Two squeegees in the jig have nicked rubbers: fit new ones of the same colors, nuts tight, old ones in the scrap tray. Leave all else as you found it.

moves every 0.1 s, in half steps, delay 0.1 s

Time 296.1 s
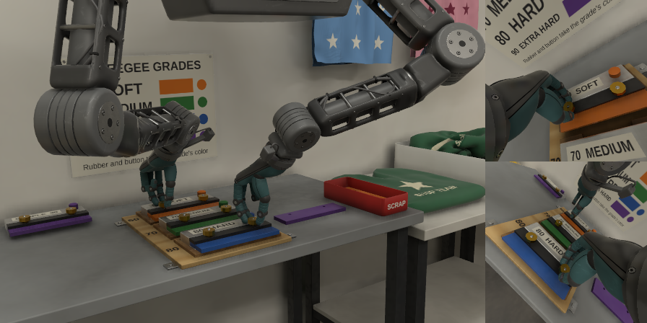C512 R503584504500600500427500568018t514530624i524562625m506564626r490543555e605505512 L450584541500600500564500423019t515470625i524435626m506436625r490460566e440523435

R497500501500392500500t499496500i500505500m500505500e510518651 L499500502500608500500t501495499i499505499r500500497
R498500503500386500500 L499500502500612500500t500494499i499506499m500503500r500500497
R501500503500392500500 L502500501498608499500t500492498m500503499
R501500498500398500500i500502500r500499504 L503500499498604499500t500490498r500499497
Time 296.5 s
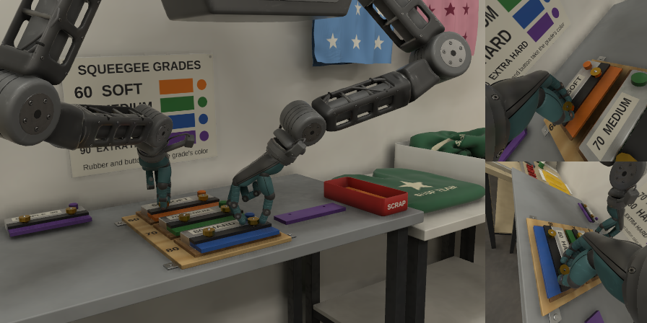C512 R503585504500600500402500519026t515526624i524566626m506568625r490543555e607508538 L450584542498600501513501401018t516469624i524436626m506437625r490460562e414515436

R500500500498402499500m500501500r500499505 L500500500499600497500t500489497i500506498m500503498
R500500500498404499500r500499505e411504645 L500500500499596497500m500504498r500499497
R500500500498406499500t501500500i500501500r500499505 L500500500499592497500r500499498
R502500501498408499500r500499505 L500500500498590499500t501489497r500499498
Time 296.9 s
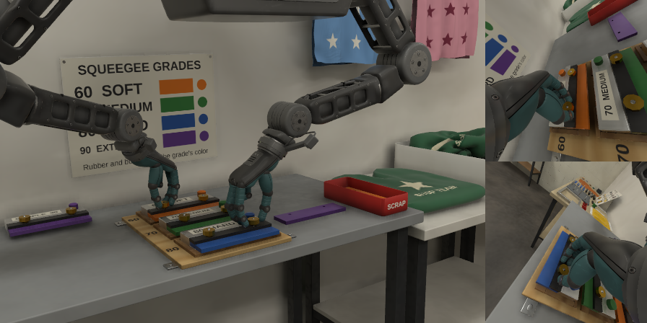C512 R503585504500600501416500445029t514525624i524569626m506569626r490542560e595510566 L451584542498600501439500420016t515469624i524437625m506437624r490459558e392503452

R503500499498408499500r500499504 L500500500498592499500r500499499
R501500498498402499500t500499500 L502500501498596499500e493488585
R500500500499396497500t500505500i500494500m500494500e360490563 L503500499497602498500
R500500500499388497500 L503500499498612499500
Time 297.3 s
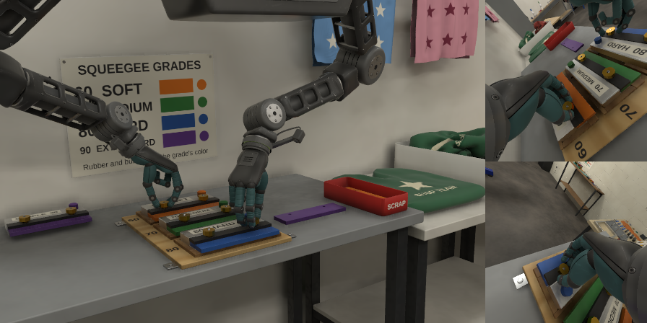C512 R503585505499600501457500410030t515525624i524569626m506570626r490540565e572509585 L451584542499600501407499464016t516468624i525437625m506437624r490458556e385496469

R503498499499384497500t500505500i500494500m500494500 L503498499498616499500t500492498i498505499m500504499r500499499
R500498500499398497500t500504500i500496500m500496500 L500498500498598499500t500490497
R500498500499424497500t500503499i499497499m500498499 L501498498497574501500i499506498
R500500500499458497500t500507498i499495498m500498498r500500498 L501500498500542500500
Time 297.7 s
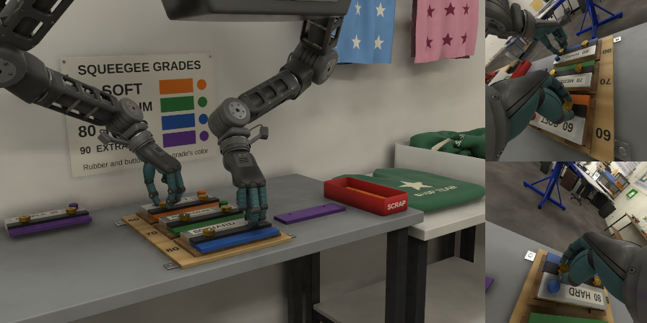C512 R503585505499600500538501407019t515529625i524564626m506563626r490540566e545507591 L451584542500600501410499544017t516468624i524436626m506437625r490457555e390497487

Rt501510497i499493498m500497498r500500497 L503500499500516500500t499493498i499504499m500503499
Ri499493498r500500497
Rt501510497i499492498m500496499r500500497 Lr500500501
Rt500508498i499493498r500500497
